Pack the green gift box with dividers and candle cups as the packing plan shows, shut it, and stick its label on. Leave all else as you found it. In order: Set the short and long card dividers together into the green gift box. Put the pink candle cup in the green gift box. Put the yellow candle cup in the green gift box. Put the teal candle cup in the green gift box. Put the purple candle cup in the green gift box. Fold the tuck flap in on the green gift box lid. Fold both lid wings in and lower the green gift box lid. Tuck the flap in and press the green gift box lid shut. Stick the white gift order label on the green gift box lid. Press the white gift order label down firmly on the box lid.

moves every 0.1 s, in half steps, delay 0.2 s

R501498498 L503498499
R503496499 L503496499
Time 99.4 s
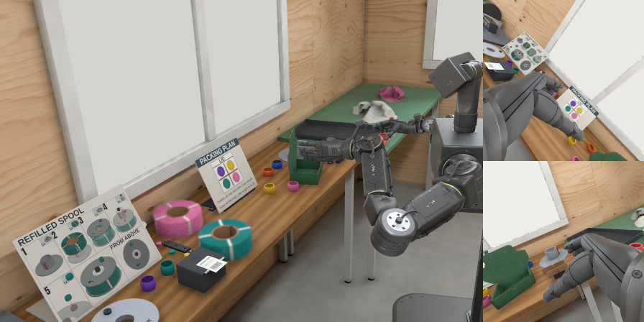C522 R640678737410539481472480594081t513490603i518589604m503590605r489590602l476588586e721712676 L554636612466516593594499535081t513510603i518411604m503411605r489410602l476412586e589661512

R503488499e500490500 L503488499e500490500
R503478499e500478500 L501478498e500478500
R501464498e498464499 L501464498e500464500
R501452498e500452500 L501452498e500454500
R501440498e500444504 L503440499e499444502
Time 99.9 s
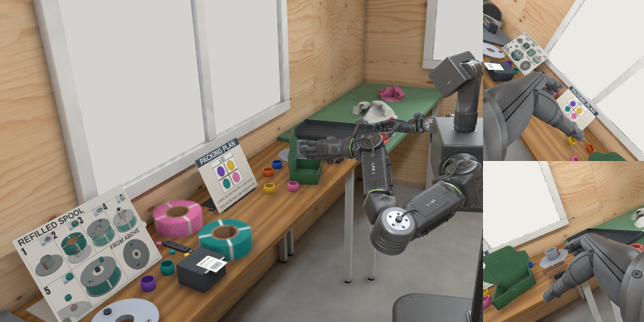C522 R640676737410539481472480594081t513490603i518589604m503590605r489590602l476588586e721711676 L554635612466516593594498535081t513510603i518411604m503411605r489410602l476412586e589659512

R500432500e502440508 L503432499e496438502
R502434501e501440505 L503434499e499438502
R503436499e501440503 L503434499e499438502
R503438499e500442500 L503438499e500440500
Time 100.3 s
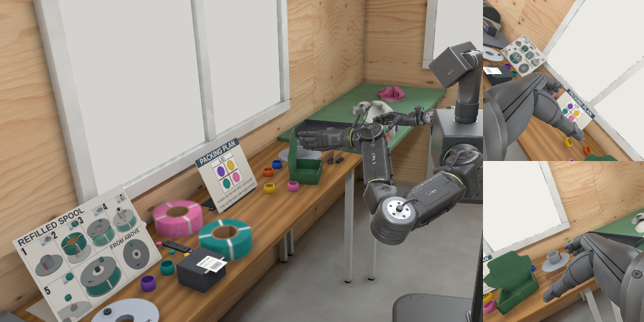C522 R639668737410539481472480594081t513490603i518589604m503590605r489590602l476588586e721703676 L554626612466516593594498535081t513510603i518411604m503411605r489410602l476412586e589651513

R501438498e500442500 L501438498e500442500
R501440498e500442500 L501440498e500442500
R501442498e501442498 L501442498e500444500
R503442499e500442500 L503442499e500442500
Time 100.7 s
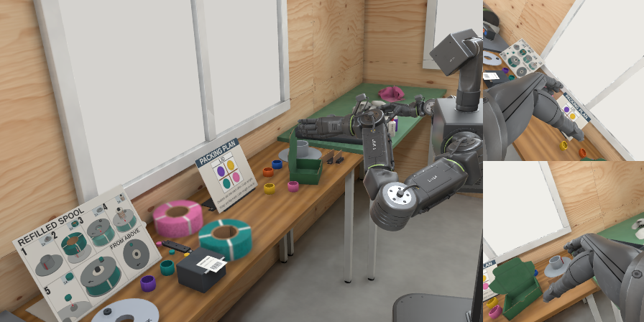C522 R640658737410539481472480594081t513490603i518589604m503590605r489590602l476588586e721693677 L554616612466516593594499535081t513510603i518411604m503411605r489410602l476412586e588642513

R503444499e499444497 L503444499e500444500
R503442499e498444499 L503442499e500442500
R503442499e500442500 L503442499e500442500
R501442498e500442500 L503440499e500442500
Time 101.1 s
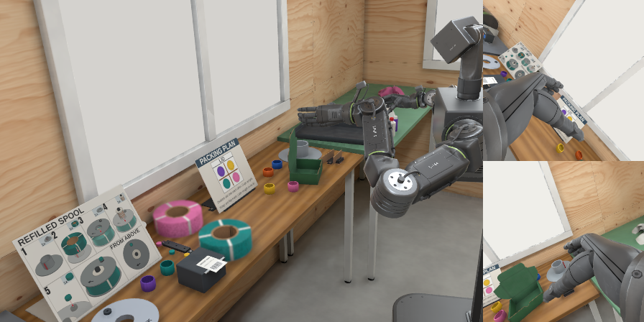C522 R640648737410539481472480594081t513490603i518589604m503590605r489590602l476588586e721684677 L554607612466516593594499535081t513510603i518411604m503411605r489410602l476412586e588633513

R501442498e500442500 L503442499e500442500
R501444498e499444497 L501442498e501444498
R503442499e500444500 L501444498e501444498
R503444499e500444500 L501444498e501446498
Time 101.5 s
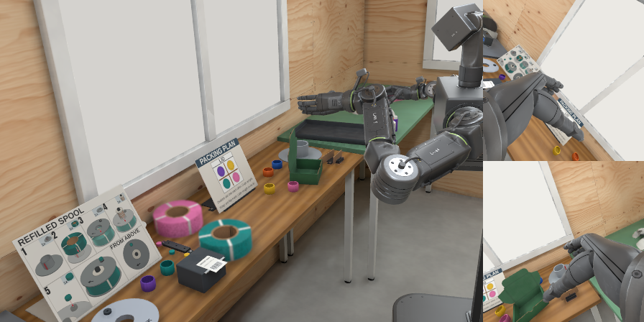C522 R639639737410539481472480594081t513490603i518589604m503590605r489590602l476588586e721675677 L554598612466516593594499535081t513510603i518411604m503411605r489410602l476412586e588623513

R503444499e500444500 L503444499e500446500
R503442499e500444500 L503442499e500444500
R501446498e499444497 L503446499e501446498
R501452498e498446492 L503452499e504448498
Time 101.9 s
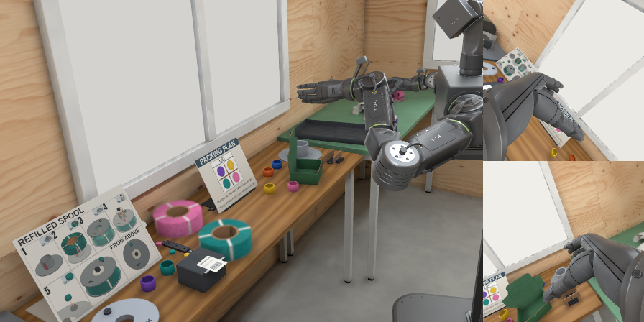C522 R640631737410539481472480594081t513490603i518589604m503590605r489590602l476588586e721666677 L554589612466516593594499535081t513510603i518411604m503411605r489410602l476412586e589615513

R501466498e499458490 L503464499e504460498
R503478499e500474493
hold
hold
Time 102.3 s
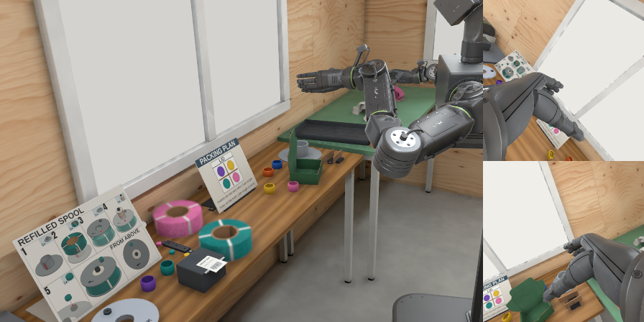C522 R639623737410539481472480594081t513490603i518589604m503590605r489590602l476588586e721658676 L554582612466516593594499535081t513510603i518411604m503411605r489410602l476412586e589606513

L501496498
hold
hold
hold
hold
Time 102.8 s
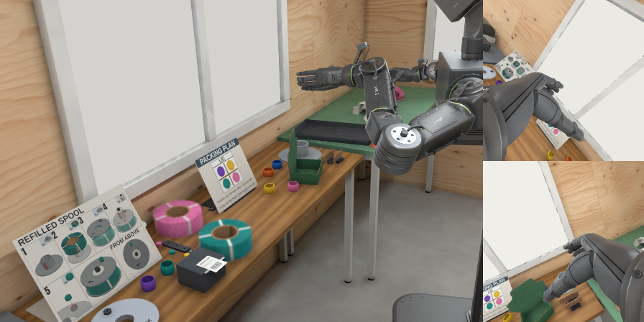C522 R640622737410539481472480594081t513490603i518589604m503590605r489590602l476588586e721657676 L554580612466516593594499535081t513510603i518411604m503411605r489410602l476412586e589605512

Li499500500m500511500r500504501
Li497500500m500533492r500524499l501513505
Li496500500m501547473r501550481l504539502
Li496500500m502538461r502549460l506552481
Lm502518468r502527457l504538461
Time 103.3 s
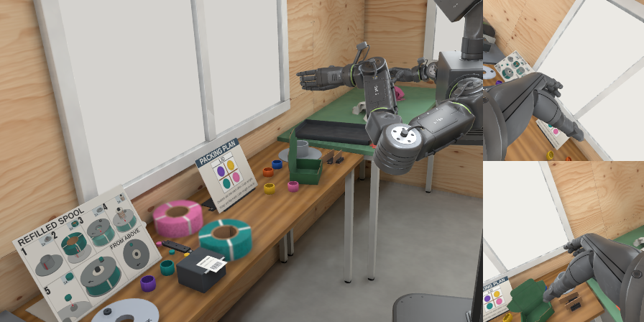C522 R640622737410539481472480594081t513490603i518589604m503590605r489590602l476588586e721657676 L554580612466516593594499535075t513510603i516411604m503435601r489428602l477421590e589605512

Lr501506473l502515465
Ll500501484
Lm500500498
Ll501500498
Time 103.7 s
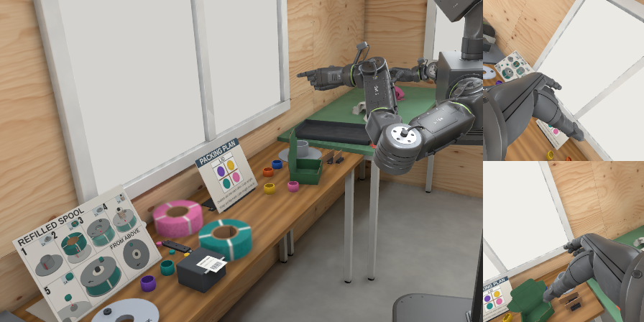C522 R640622737410539481472480594081t513490603i518589604m503590605r489590602l476588586e721657676 L554580612466516593594499535061t513511603i513411604m505463564r491466557l482468553e589605512

Rr500496501
Ri501500500m501500500r500476499l501487505
Ri502500500r501450481l504461502
Rm502500500r502452459l506448481 Ll500499499
Rr502473457l504462461
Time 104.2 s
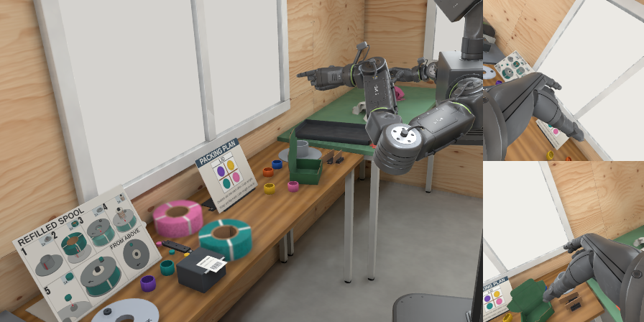C522 R640622737410539481472480594081t513490603i518589604m504590605r489572603l477579590e721656676 L554580612466516593594499535061t513511603i513411604m505463562r491466556l482468551e589605512

Rr501494474l502486467
Rl500499482
hold
Rt500504501i500493501m500496500r500500499l501500497 Lt500496501i500509501
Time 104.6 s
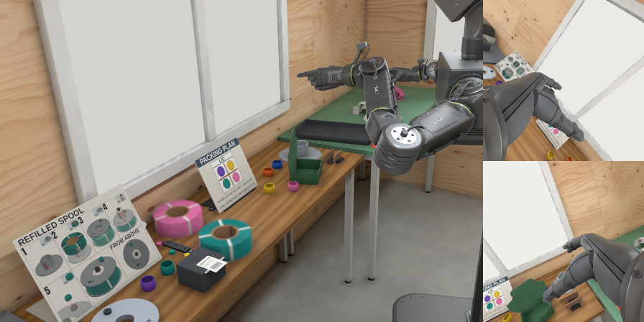C522 R640622737410539481472480594081t513489603i520589604m505590605r491534557l482532554e721656676 L554580612466516593594499535061t513511603i513411604m505463562r491466556l482467550e589605512

Rt500510501i500487501m500490500r500500499 Lt500490501i500514501
Rt500511501i500486500m500488500 Lt500488501i500515501
Rt500513500i500489500m500488500 Lt500487500i500513500
Rt500512500i500488500m500488500 Lt500488500i500513500
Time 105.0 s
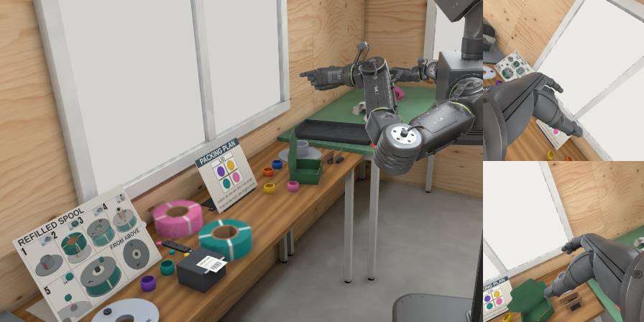C522 R640622737410539481472480594071t513496605i520578605m505583605r491534556l482532550e721656676 L554580612466516593594499535048t513503605i513423605m505463562r491466556l482467550e589605512

Rt500512500i500488500m500488500 Lt500488500i500512500
Rt500512500i500488500m500488500 Lt500489500i500512500
Rt500511500i500488500m500488500 Lt500490500i500510500
Rt500510500i500495500m500488500 Lt500491500i500505500
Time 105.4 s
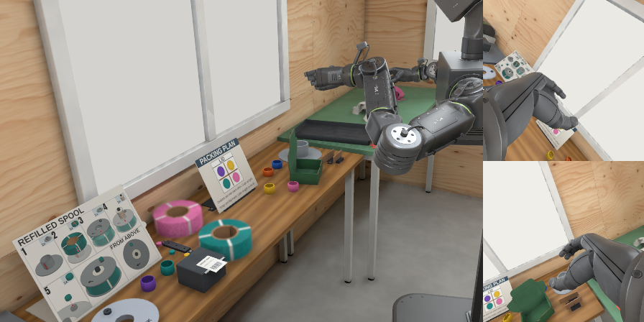C522 R640622737410539481472480594041t513511605i520563605m505567605r491534556l482533550e721656676 L554580612466516593594499535025t513488605i513439605m505463562r491466556l482467550e589605512

Rt500508500i500496500m500495500 Lt500493500
Rt500504500m500496500 Lt500494499i501509498m500500499r500500499
Rt500501499m500498499 Lt500499500i500501500m499500500r500500499
Rt501509497i500494498m500494498r500500499l500500499 Lt500499500i500501500
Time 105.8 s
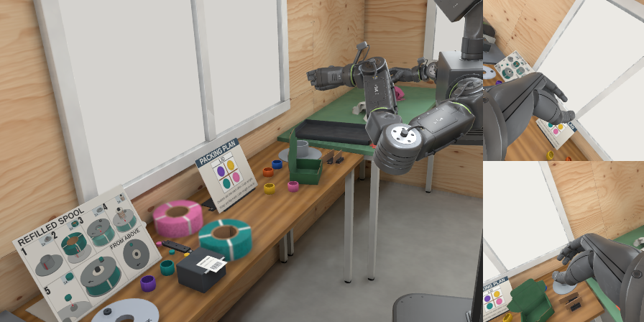C522 R640622737410539481472480594020t513523605i520555605m505555605r491534556l482533550e721656676 L554580612466516593594499535011t513478605i513446605m505463562r491466556l482467550e589605512

Rt500502500i500498500m500499500r500500499l500501500 Lt501487496i502510496m500500499r500500499l500500499
Rt500507499i500497499m500497499r500500499l500500499 Lt500498500i500498500m501500500r500500501l500500501
Rt499497501i500503501m500502501r500500501l500500501 Lr500500501l500500501
Rr500500501 Lm500500501
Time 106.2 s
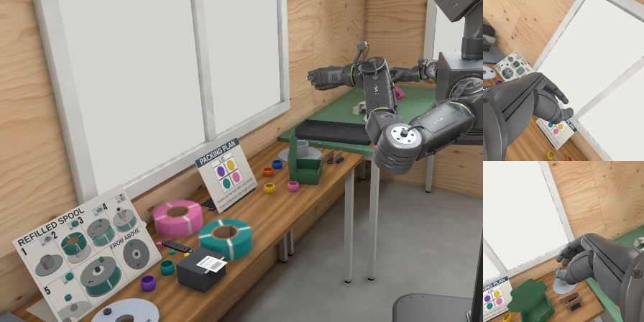C522 R640622737410539481472480594011t513527604i520551605m505552605r492534555l482533550e721656676 L554580612466516593594499535000t513471603i514455603m505463562r492466555l482467549e589605512

hold
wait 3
L505498499
R504498498
hold
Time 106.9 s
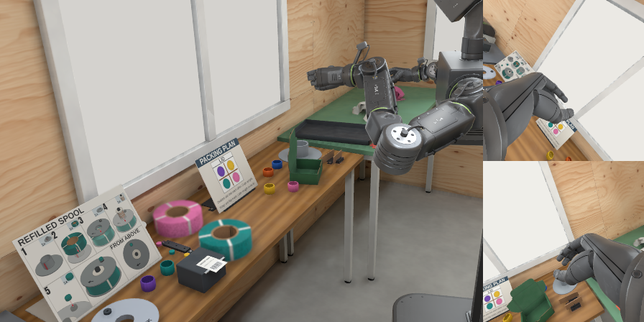C522 R640622737410539481472480594016t512525604i520554606m505553605r492534556l482533551e721656676 L554580612466516593594499535007t513475604i513447605m505463563r492466556l482467550e589605512

L504498498
hold
hold
hold
R497500498
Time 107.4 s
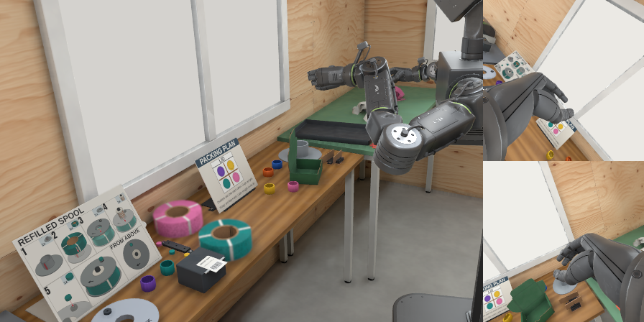C522 R640622737410539481472480594016t512525604i520554606m505553605r492534556l482533551e721656675 L554580612466516593594499535008t513475604i513447605m505463563r492466556l482467550e589605512

R484500495502496501500
R461500491506490501500
R436500484511482502500
R408500475516476500500
R382500460521468500500
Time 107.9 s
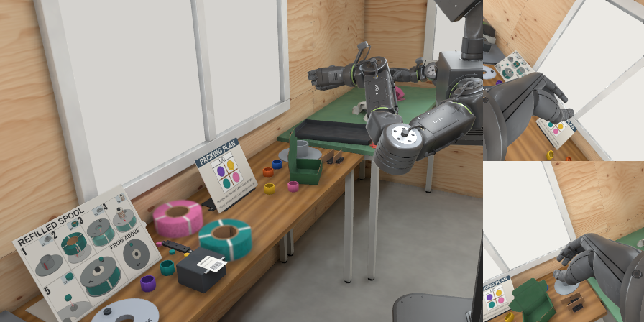C522 R636622736410539479469479593016t512525604i520554606m505553605r492534556l482533551e720657677 L555580612466516593594499535008t513475604i513447605m505463563r492466556l482467550e589605512

R362498443528462500500
R346498423535456499500
R338500400543452497500
R338504381551450495500e421478597
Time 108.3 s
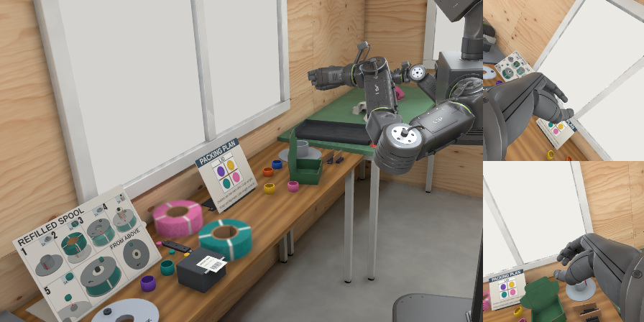C522 R617622730415542468453469583016t512525604i520554606m505553605r492534556l482533551e713658686 L554580612466516593594499535008t513475604i513447605m505463563r492466556l482467550e589605512

R346512363559448494500e421466602
R362526351564446493500e421452602
R383542347571444493500e423442598
R407562352577446491500e427432594
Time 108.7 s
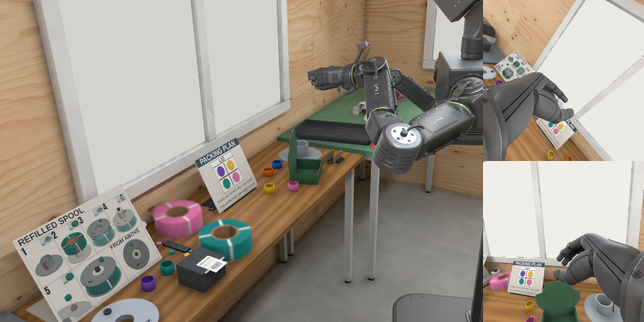C522 R592624711427555459433451556016t512525604i520554606m505553605r492534556l482533551e701655701 L554580612466516593594499535008t513475604i513447605m505463563r492466556l482467550e589605512

R433580364579448490500e434424587
R460596385579450490500e444416581
R485608410578452489500e455412574
R507616439576456488500e468410564
